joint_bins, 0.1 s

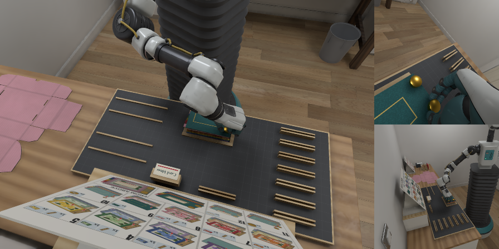R joints 4 49 93 76 -71 -48, 424 -419 74, -1 0 -100, 68 73 -1, 17, tips 15 29 124, 24 60 125, 6 62 125, -10 40 64, -21 39 57. Torso joints 428. Base. Camera 600 -789 725, -37 38 -85, 75 66 -3

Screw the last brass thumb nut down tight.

120 125 138 99 137 170 5 128 129 127 127 127 127 128 127 127 128 128 127 128 129 127 128 128 128 128
